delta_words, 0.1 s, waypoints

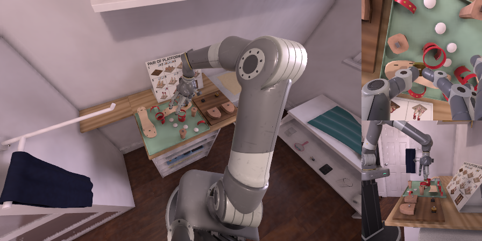R 29 613 566, -6 100 -5, -75 -8 -65, 4, tips 0 -17 176, 30 95 177, 0 10 178, -30 95 176. Camera 757, 0 82 57, 100 0 0

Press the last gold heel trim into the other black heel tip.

R right 48 down 12 away 45 cw 4 tipright 1 close 4t500509497i500500500m500486493r500501500
